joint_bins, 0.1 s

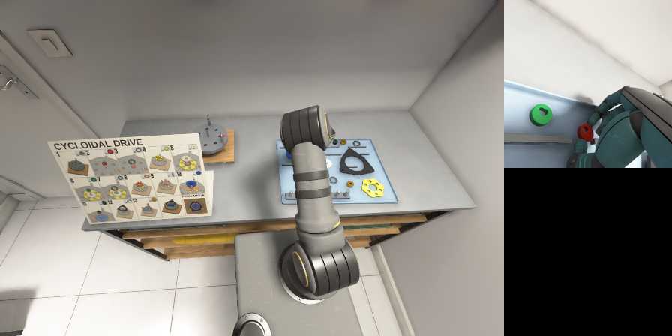R joints -9 51 -35 99 63 7 -26, 543 -201 1, 0 -1 -100, 74 -67 1, 12, tips 14 22 90, 14 57 91, 5 37 62. Torso joints 530. Base. Head -6 57. Camera 10 151 690, 55 -6 -83, -10 -99 0

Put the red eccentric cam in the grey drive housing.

128 128 128 128 128 128 128 40 128 128 128 128 128 128 128 128 128 128 128 128 128 128 128
